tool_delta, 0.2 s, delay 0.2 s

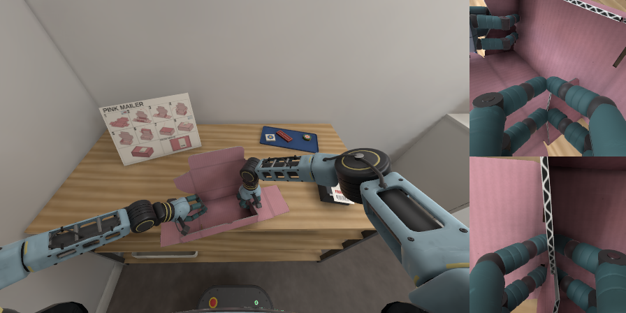R 61 673 335, 1 100 -5, -94 -1 -33, 0, tips 19 -3 128, 19 9 128, -19 6 127, -19 -7 128. L -131 605 283, 59 68 44, -55 74 -40, 0, tips 19 5 131, 19 -8 130, -19 -6 130, -19 7 130. Base. Head 0 48. Camera 1488, 0 74 67, 100 0 0

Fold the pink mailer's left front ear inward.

R500499507500502500500t500519488i500470479m500470478r500531477 L501493482500501500500t500498499i500503498m500503499r500497499 B500500500
